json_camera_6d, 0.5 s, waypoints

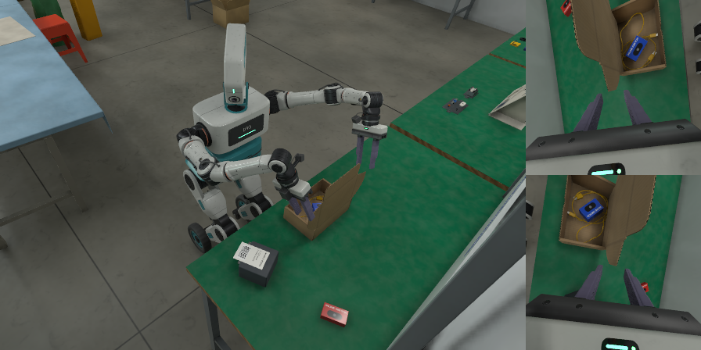R 146 136 1223, 36 70 62, 67 27 -69, 51. L 419 -46 1419, 0 93 37, -67 -28 69, 50. Base. Camera 2004, 4 -70 -71
{"right": {"position": [0.146, 0.136, 1.223], "rotation": [0.648, -0.666, 0.369, 0.670, 0.269, -0.692], "gripper": 0.051}, "left": {"position": [0.419, -0.046, 1.419], "rotation": [-0.740, 0.252, -0.624, -0.673, -0.276, 0.686], "gripper": 0.050}, "base": [0.000, 0.000, 0.000]}

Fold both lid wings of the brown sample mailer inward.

{"right": {"position": [0.158, 0.158, 1.241], "rotation": [0.651, -0.663, 0.370, 0.668, 0.268, -0.695], "gripper": 0.051}, "left": {"position": [0.424, -0.016, 1.428], "rotation": [-0.745, 0.258, -0.615, -0.667, -0.273, 0.693], "gripper": 0.050}, "base": [0.000, 0.000, 0.000]}
